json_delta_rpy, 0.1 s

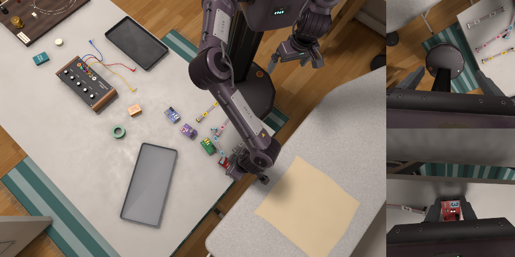R 556 -283 17, -13 -12 -98, 67 -75 0, 39. L 303 -50 256, 0 0 -100, 0 -100 0, 110. Camera 697 -485 1022, -31 9 -95, 24 97 1

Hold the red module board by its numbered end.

{"right": {"position": {"x": -1.8, "y": 0.0, "z": 4.1}, "rotation": {"roll": 0.0, "pitch": -0.4, "yaw": 0.0}, "grip": 0.00}, "left": {"position": {"x": 2.5, "y": -0.2, "z": -0.2}, "rotation": {"roll": -0.5, "pitch": -0.2, "yaw": 2.5}, "grip": 0.64}}
